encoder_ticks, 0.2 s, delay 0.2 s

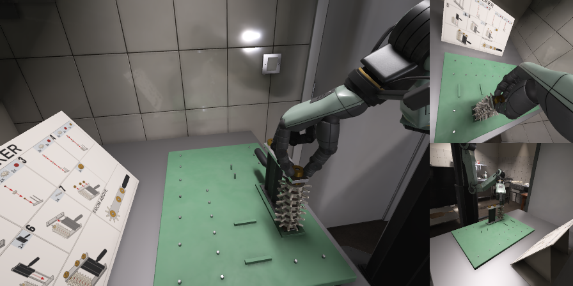R joints -35 0 126 -35 -106 50, 473 148 188, 1 0 -100, 86 -51 1, 14, tips 14 39 148, 32 69 150, 8 75 150, -13 52 68. Torso joints 816. Base. Camera 631 481 422, 2 -89 -46, -100 0 -4
1649,2050,3487,1648,845,2618,14,14,39,148,32,69,150,8,75,150,-13,52,68,816,0,0,2048

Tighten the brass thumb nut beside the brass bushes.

1649,2051,3486,1646,842,2621,19,14,36,148,32,73,150,8,78,150,-13,52,68,816,0,0,2048
